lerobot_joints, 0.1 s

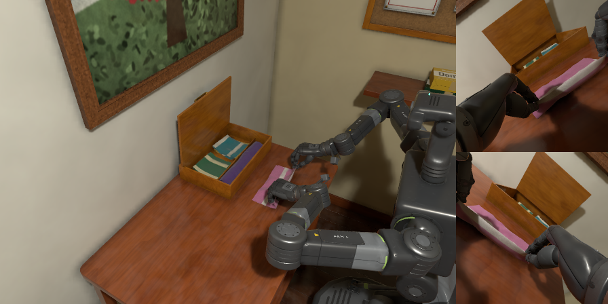R joints 109 66 -115 135 19 -56 90, 491 -199 52, 36 10 -93, 92 14 37, 0, tips 14 39 125, 21 50 126, 4 52 126, -13 47 121, -27 49 109. L joints 104 30 -108 126 23 -74 106, 496 10 53, 34 -19 -92, -92 16 -37, 0, tips 14 -37 125, 21 -50 125, 5 -52 126, -12 -47 122, -28 -49 109. Torso joints 184. Camera 237 894 982, 37 -69 -62, -88 -47 0
{"right_j1.pos": 109.1, "right_j2.pos": 65.7, "right_j3.pos": -115.4, "right_j4.pos": 135.5, "right_j5.pos": 18.8, "right_j6.pos": -56.4, "right_j7.pos": 89.5, "right_grip.pos": 0, "right_thumb_x.pos": 13.9, "right_thumb_y.pos": 39.1, "right_thumb_z.pos": 125.0, "right_index_x.pos": 21.2, "right_index_y.pos": 50.0, "right_index_z.pos": 125.6, "right_middle_x.pos": 4.2, "right_middle_y.pos": 51.9, "right_middle_z.pos": 125.8, "right_ring_x.pos": -12.5, "right_ring_y.pos": 46.9, "right_ring_z.pos": 121.2, "right_little_x.pos": -27.1, "right_little_y.pos": 49.1, "right_little_z.pos": 109.4, "left_j1.pos": 104.4, "left_j2.pos": 29.9, "left_j3.pos": -108.3, "left_j4.pos": 126.4, "left_j5.pos": 22.6, "left_j6.pos": -73.9, "left_j7.pos": 106.3, "left_grip.pos": 0, "left_thumb_x.pos": 14.3, "left_thumb_y.pos": -37.1, "left_thumb_z.pos": 125.1, "left_index_x.pos": 21.2, "left_index_y.pos": -49.7, "left_index_z.pos": 125.4, "left_middle_x.pos": 4.6, "left_middle_y.pos": -52.3, "left_middle_z.pos": 125.7, "left_ring_x.pos": -12.5, "left_ring_y.pos": -46.7, "left_ring_z.pos": 121.7, "left_little_x.pos": -27.5, "left_little_y.pos": -48.6, "left_little_z.pos": 108.9, "t1.pos": 183.6}

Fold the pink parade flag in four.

{"right_j1.pos": 108.2, "right_j2.pos": 65.9, "right_j3.pos": -115.5, "right_j4.pos": 135.9, "right_j5.pos": 16.9, "right_j6.pos": -56.8, "right_j7.pos": 90.2, "right_grip.pos": 0, "right_thumb_x.pos": 17.0, "right_thumb_y.pos": 62.4, "right_thumb_z.pos": 115.3, "right_index_x.pos": 20.1, "right_index_y.pos": 37.3, "right_index_z.pos": 120.6, "right_middle_x.pos": 4.7, "right_middle_y.pos": 45.1, "right_middle_z.pos": 122.5, "right_ring_x.pos": -12.5, "right_ring_y.pos": 47.7, "right_ring_z.pos": 121.1, "right_little_x.pos": -27.0, "right_little_y.pos": 49.0, "right_little_z.pos": 109.4, "left_j1.pos": 103.9, "left_j2.pos": 30.0, "left_j3.pos": -108.6, "left_j4.pos": 127.0, "left_j5.pos": 21.0, "left_j6.pos": -74.6, "left_j7.pos": 106.9, "left_grip.pos": 0, "left_thumb_x.pos": 17.0, "left_thumb_y.pos": -60.2, "left_thumb_z.pos": 116.2, "left_index_x.pos": 19.6, "left_index_y.pos": -38.7, "left_index_z.pos": 120.6, "left_middle_x.pos": 4.8, "left_middle_y.pos": -46.1, "left_middle_z.pos": 122.7, "left_ring_x.pos": -12.5, "left_ring_y.pos": -46.7, "left_ring_z.pos": 121.7, "left_little_x.pos": -27.5, "left_little_y.pos": -48.6, "left_little_z.pos": 108.9, "t1.pos": 183.6}
